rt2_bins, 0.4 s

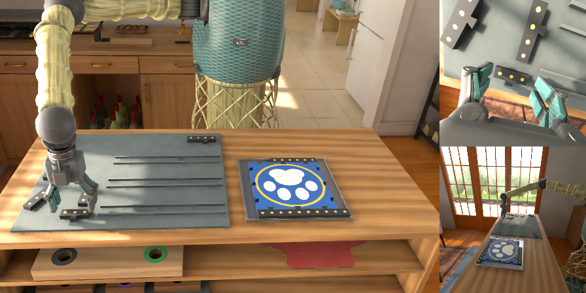R 919 -428 54, 0 0 -100, -9 100 0, 82. Base. Camera 1680 -42 725, -85 -2 -53, -3 100 2

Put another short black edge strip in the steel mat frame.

0 128 125 125 128 128 128 68 128 128 128
